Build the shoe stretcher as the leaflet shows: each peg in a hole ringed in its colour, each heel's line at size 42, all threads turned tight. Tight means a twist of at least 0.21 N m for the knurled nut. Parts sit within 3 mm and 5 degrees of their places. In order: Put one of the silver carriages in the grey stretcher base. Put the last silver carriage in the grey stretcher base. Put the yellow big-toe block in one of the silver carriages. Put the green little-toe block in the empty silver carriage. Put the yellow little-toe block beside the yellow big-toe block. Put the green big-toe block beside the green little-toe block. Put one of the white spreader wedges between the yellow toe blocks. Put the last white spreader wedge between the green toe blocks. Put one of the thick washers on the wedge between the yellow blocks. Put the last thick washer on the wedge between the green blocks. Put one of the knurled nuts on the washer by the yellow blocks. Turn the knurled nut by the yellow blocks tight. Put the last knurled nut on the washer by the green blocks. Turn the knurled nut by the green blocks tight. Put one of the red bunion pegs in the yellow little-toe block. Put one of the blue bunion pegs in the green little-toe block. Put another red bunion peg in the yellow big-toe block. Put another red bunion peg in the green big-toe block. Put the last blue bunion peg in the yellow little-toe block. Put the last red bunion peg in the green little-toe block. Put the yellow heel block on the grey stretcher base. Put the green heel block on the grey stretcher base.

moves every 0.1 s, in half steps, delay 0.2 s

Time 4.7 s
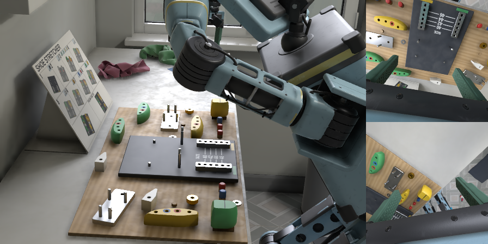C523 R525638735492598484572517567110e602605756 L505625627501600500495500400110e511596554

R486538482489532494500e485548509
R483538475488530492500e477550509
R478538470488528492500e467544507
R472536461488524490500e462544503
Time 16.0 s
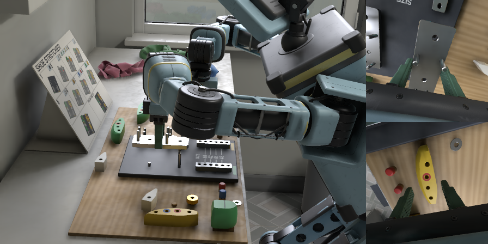C523 R517676670499600500400499506056e545623742 L489667600500600500495500400056e510613525

R500538500 L500520500
R500536500 L500522500
R500530500 L502528500
R500520500 L502532500
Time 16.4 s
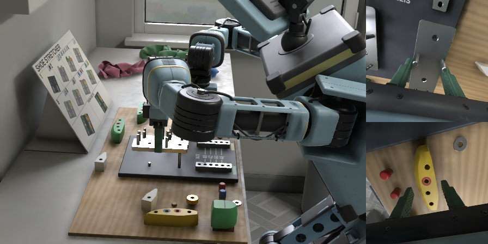C523 R517683670500600501400500506056e544626742 L489671600500600500495500400056e510615525

R500510500 L500538500
L500542500
L500532500
L500524500
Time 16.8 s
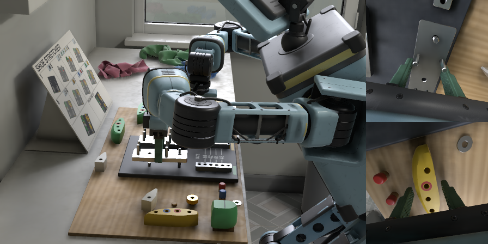C523 R517686670500600501400500506056e544628742 L489679600500600500495500400056e509619525

L500518500
L500514500
hold
L502502500
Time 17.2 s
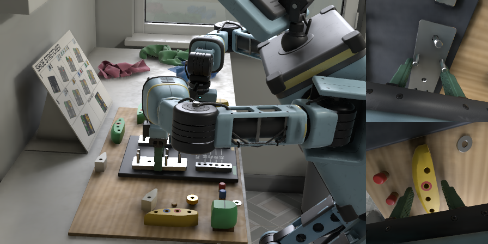C523 R517686670500600501400500506056e544628742 L489684600500600500495500400056e509623525

hold
hold
R500500500500500500460 L500502500500502498510
R500500500500500500460
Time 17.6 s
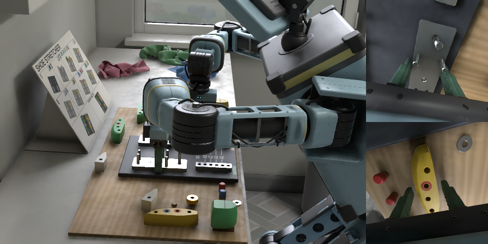C523 R517686670500600501400499506056e544628742 L489684600499600500495500400056e509623525

R500500500500500500460
R500500500500500500490
R500484498500500500490 L502484500500496500500
R500456498500502500490e500474502 L503456495500492500500
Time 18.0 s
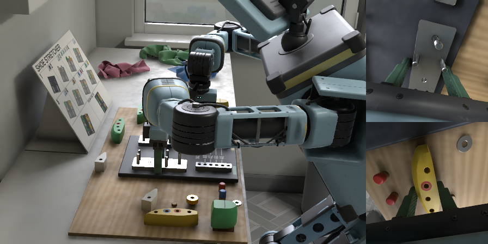C523 R517686670500600501400499506039e544628742 L489685600500600500495500400066e509623525

R489436486500516500500e486464489 L506440480500472500483
R471430465500542500500e463462467 L512448459500440500500
R454438444500564500500e445466448 L517464444502416500500
R446452433500578500500e441468436 L518476437502408500500e515488464
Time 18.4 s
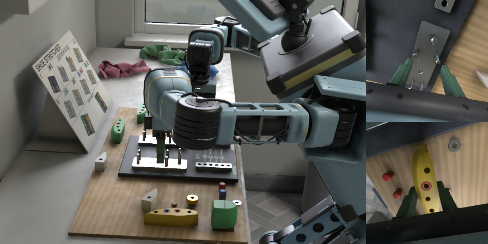C523 R514675667500600500402499521039e541622738 L491675595500600500518500402049e511618520

R441466428500586500500e439472428 L520484437500404500500e531484441
R439472426500588500500e444476423 L522488437500402500500e537482438
R440476424498588500500e450478422 L522490437500404500500e537488442
R440484424498590500500e456482421 L522496435500402498500e538494446
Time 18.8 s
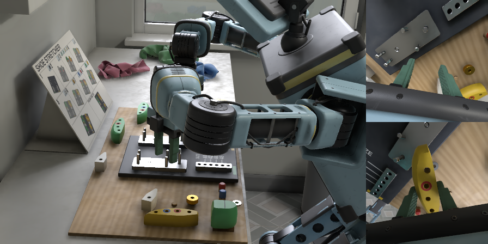C523 R502666652500600501432500574039e528616723 L495670582499600500578501437049e518614507

R441492426500588502500e462486422 L522494435500402500500e542494445
R447504435500578502500e467494427 L522494437500404500500e545498446
R460518451500560502500e477506443 L522496437500402500500e547500448
R476532472498534502500e486512472 L520498437500402500500e551502447
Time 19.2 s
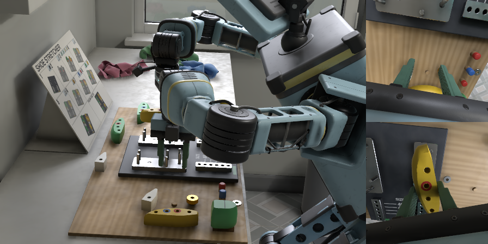C523 R491664637500600500483500599039e521613710 L499669570499600500600501496049e524613498

R489530488498516502500 L522500437500402500500e554502451
R498514498 L522500437500404500500
L522502437500404500500
L520506437500404500500
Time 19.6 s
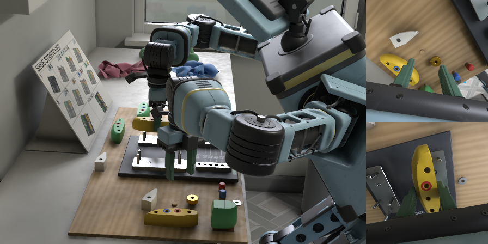C523 R486669632499600500507500600039e517615702 L504669554500600500571500571049e538614484

R500500500 L521512439500406498500
L520518445500414498500e555514467
L514526457500432500500
L509532474500458500500
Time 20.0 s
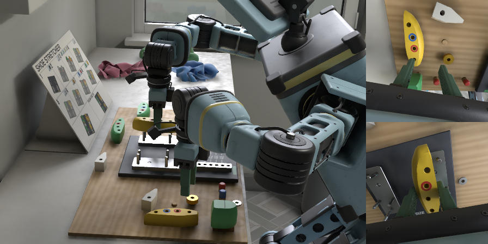C523 R486669632499600500506500600039e517615702 L508672541500600500509500600049e551618476

L506528487500478500500
L501514496
hold
L500500500
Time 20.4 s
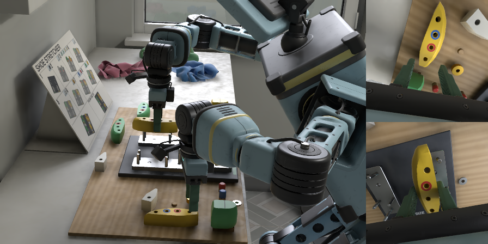C523 R486669632499600500506500600039e517615702 L510677537500600501488499599049e555620474

hold
R500504500
R500512500
R500518500
R500520500
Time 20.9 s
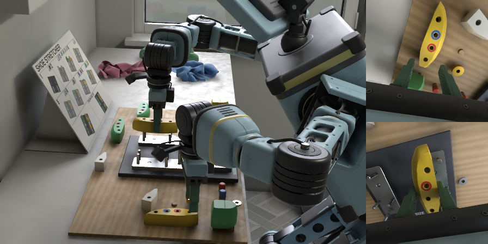C523 R486670632499600500506500600039e517615702 L510677537500600500489500599049e555620474

R500524500
R500528500
R500528500
R500524500
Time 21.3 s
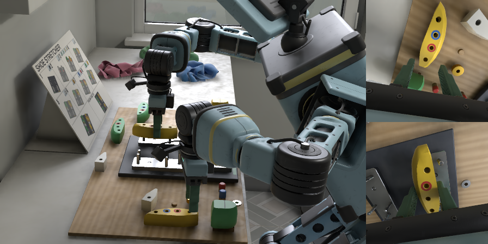C523 R486676632499600500506500600039e517619703 L510677537500600500489500599049e555620474

R500518500
hold
hold
R500504500500500500510
